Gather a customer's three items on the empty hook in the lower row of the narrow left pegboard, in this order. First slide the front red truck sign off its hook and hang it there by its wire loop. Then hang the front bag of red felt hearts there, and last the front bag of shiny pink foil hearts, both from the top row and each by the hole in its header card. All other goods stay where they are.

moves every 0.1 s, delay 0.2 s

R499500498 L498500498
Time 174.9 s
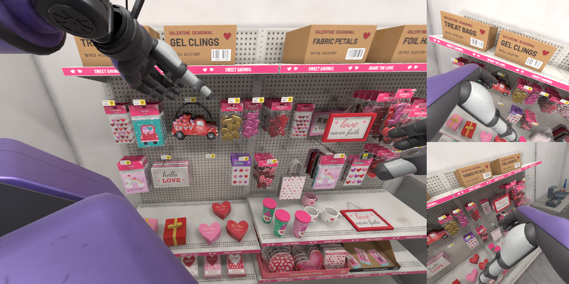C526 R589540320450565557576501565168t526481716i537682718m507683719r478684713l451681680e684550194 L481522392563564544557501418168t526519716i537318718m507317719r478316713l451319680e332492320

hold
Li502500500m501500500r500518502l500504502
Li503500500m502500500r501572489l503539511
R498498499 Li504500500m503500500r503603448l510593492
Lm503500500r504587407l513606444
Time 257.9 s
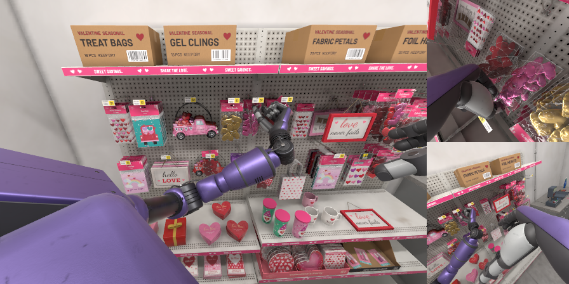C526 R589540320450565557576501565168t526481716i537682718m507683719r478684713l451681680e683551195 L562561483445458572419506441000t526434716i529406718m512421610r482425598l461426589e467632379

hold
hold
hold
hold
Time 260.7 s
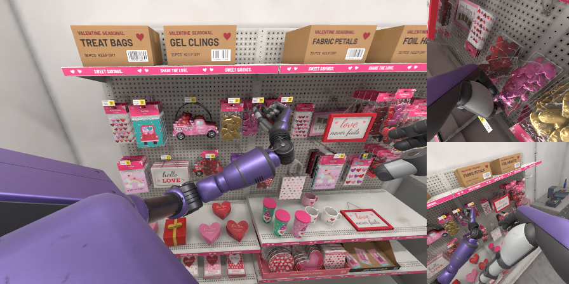C526 R589540320450565557576501565168t526481716i537682718m507683719r478684713l451681680e683551195 L562561483445458572419506441000t526434716i529406718m512421610r482425598l461426589e467632379

hold
hold
hold
hold
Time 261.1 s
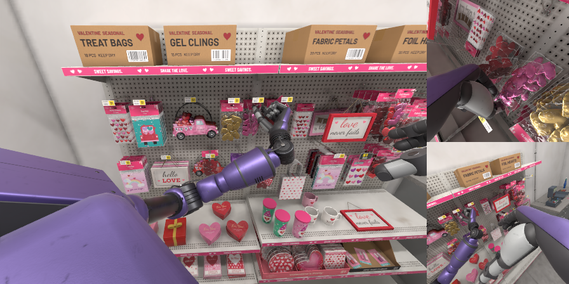C526 R589540320450565557576501565168t526481716i537682718m507683719r478684713l451681680e683551195 L562561483445458572419506441000t526434716i529406718m512421610r482425598l461426589e467632379

hold
hold
hold
hold
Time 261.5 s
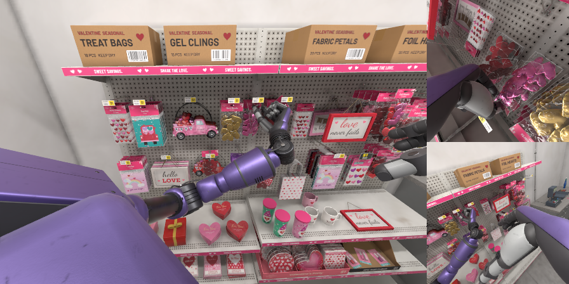C526 R589540320450565557576501565168t526481716i537682718m507683719r478684713l451681680e683551195 L562561483445458572419506441000t526434716i529406718m512421610r482425598l461426589e467632379

hold
hold
hold
hold
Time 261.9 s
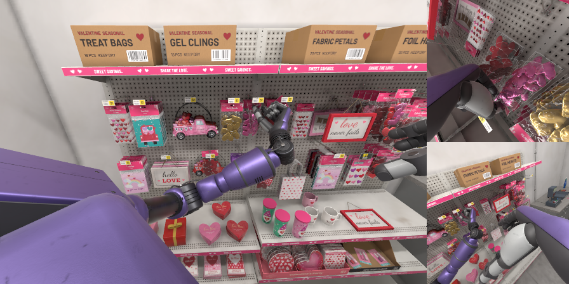C526 R589540320450565557576501565168t526481716i537682718m507683719r478684713l451681680e683551195 L562561483445458572419506441000t526434716i529406718m512421610r482425598l461426589e467632379

hold
hold
hold
hold
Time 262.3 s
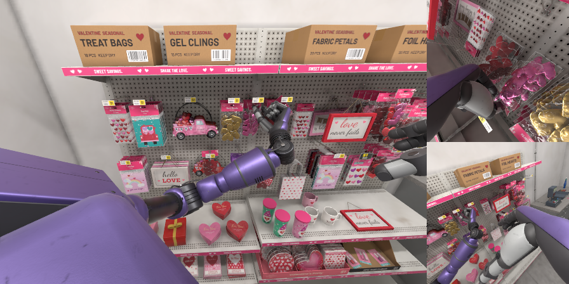C526 R589540320450565557576501565168t526481716i537682718m507683719r478684713l451681680e683551195 L562561483445458572419506441000t526434716i529406718m512421610r482425598l461426589e467632379

hold
hold
hold
hold
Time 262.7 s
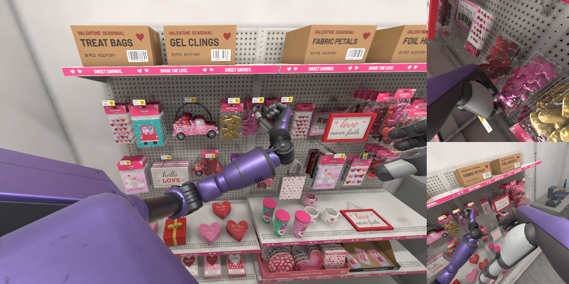C526 R589540320450565557576501565168t526481716i537682718m507683719r478684713l451681680e683551195 L562561483445458572419506441000t526434716i529406718m512421610r482425598l461426589e467632379

hold
hold
hold
hold
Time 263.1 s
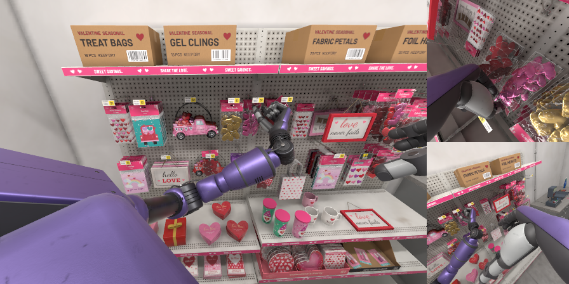C526 R589540320450565557576501565168t526481716i537682718m507683719r478684713l451681680e683551195 L562561483445458572419506441000t526434716i529406718m512421610r482425598l461426589e467632379

hold
hold
hold
hold
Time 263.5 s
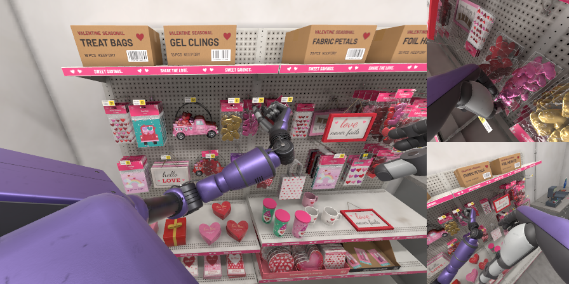C526 R589540320450565557576501565168t526481716i537682718m507683719r478684713l451681680e683551195 L562561483445458572419506441000t526434716i529406718m512421610r482425598l461426589e467632379

hold
hold
hold
hold
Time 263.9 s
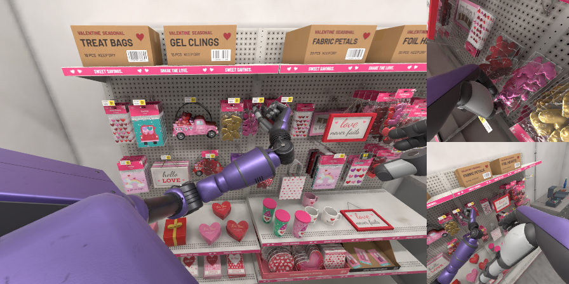C526 R589540320450565557576501565168t526481716i537682718m507683719r478684713l451681680e683551195 L562561483445458572419506441000t526434716i529406718m512421610r482425598l461426589e467632379

hold
hold
Lt501492498
hold
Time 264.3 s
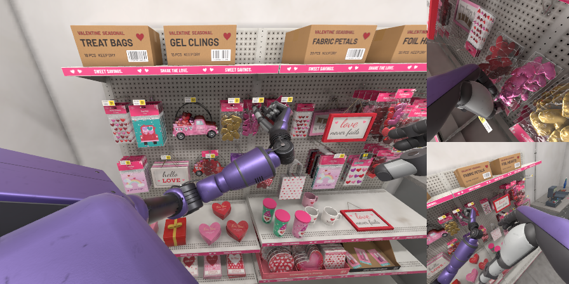C526 R589540320450565557576501565168t526481716i537682718m507683719r478684713l451681680e683551195 L562561483444458572419506441000t526434716i529406718m512421610r482425598l461426589e467632379

hold
hold
hold
hold
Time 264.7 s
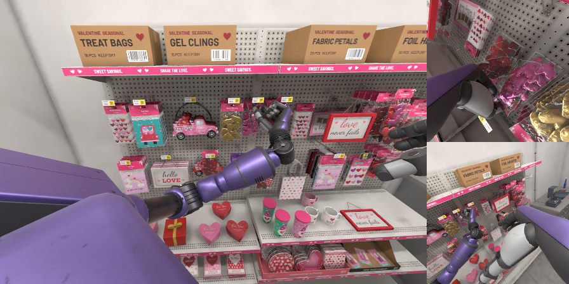C526 R589540320450565557576501565168t526481716i537682718m507683719r478684713l451681680e683551195 L562561483444458572419506441000t526434717i529406718m512421610r482425598l461426589e467632379

hold
hold
hold
hold
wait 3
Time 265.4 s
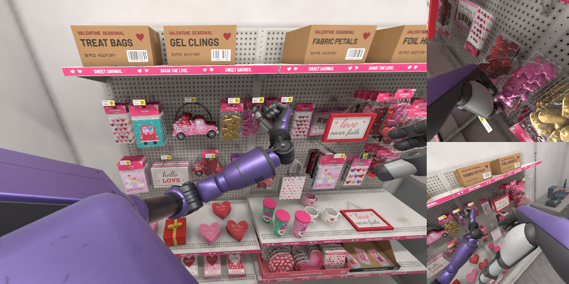C526 R589540320450565557576501565168t526481716i537682718m507683719r478684713l451681680e683551195 L562561483444458572419506441000t526434717i529406718m512421610r482425598l461426589e467632379

hold
hold
hold
hold
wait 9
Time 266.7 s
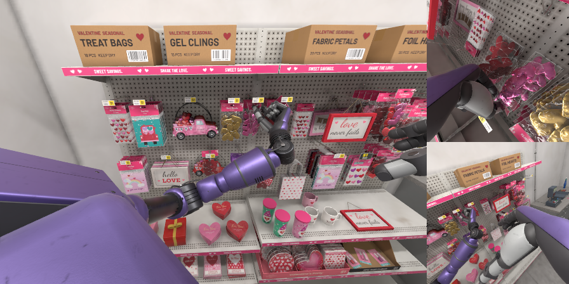C526 R589540320450565557576501565168t526481716i537682718m507683719r478684713l451681680e683551195 L562561483444458572419506441000t525434717i529406718m512421610r482425598l461426589e467632379

hold
hold
hold
hold
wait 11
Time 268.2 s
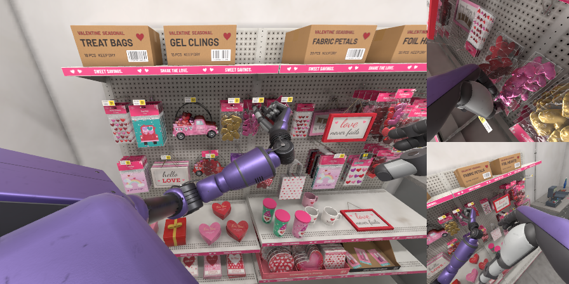C526 R589540320450565557576501565168t526481716i537682718m507683719r478684713l451681680e683551195 L562561483444458572419506441000t525434717i529406718m512421610r482425598l461426589e467632379

hold
hold
hold
hold
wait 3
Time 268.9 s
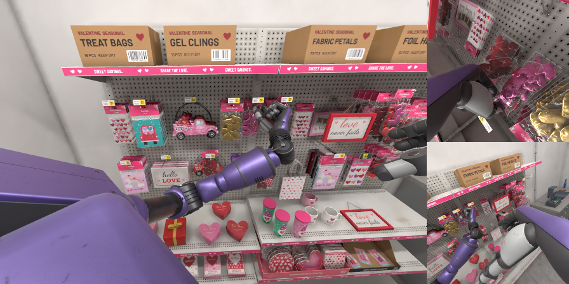C526 R589540320450565557576501565168t526481716i537682718m507683719r478684713l451681680e683551195 L562561483444458572419506441000t525434717i529406718m512421610r482425598l461426589e467632379

hold
hold
hold
hold
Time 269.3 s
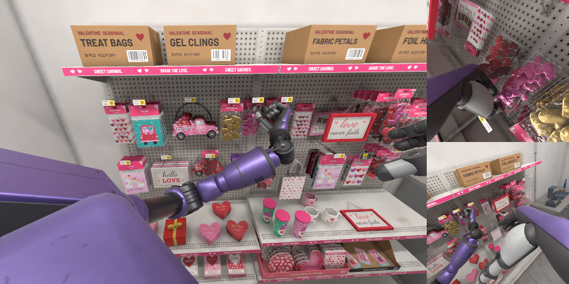C526 R589540320450565557576501565168t526481716i537682718m507683719r478684713l451681680e683551195 L562561483444458572419506441000t525434717i529406718m512421610r482425598l461426589e467632379

hold
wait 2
L499498495
L500498491
L500498489
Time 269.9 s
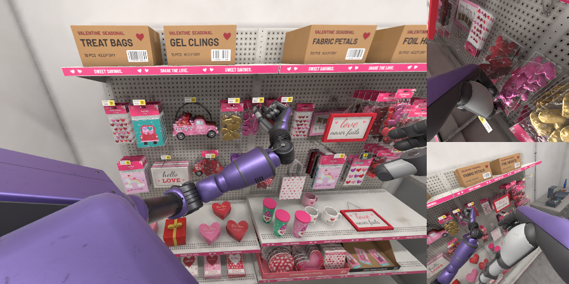C526 R589540320450565557576501565168t526481716i537682718m507683719r478684713l451681680e683551195 L562561483444458572419506441000t525434717i529406718m512421610r482425598l461426589e467632379

L499499488
L499498488
L500498488
L500498489
